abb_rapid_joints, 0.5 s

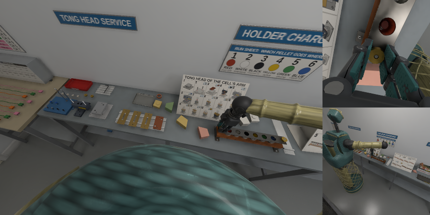R joints 102 62 54 128 -101 -68 150, 540 -284 950, -2 -1 -100, -99 -11 2, 26. Torso joints 794. Base. Camera 122 16 1633, 57 14 -81, 23 -97 0
MoveAbsJ [102.0,62.4,54.3,128.3,-101.1,-68.0,150.3], vmax, fine, tool0;
g_MoveTo 25.6;
Set_torso [793.9];
Set_base [0.0,0.0,0.0];

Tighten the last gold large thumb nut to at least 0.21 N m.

MoveAbsJ [101.9,62.4,54.3,128.4,-101.3,-68.2,165.6], vmax, fine, tool0;
g_MoveTo 38.4;
Set_base [0.1,0.0,0.0];
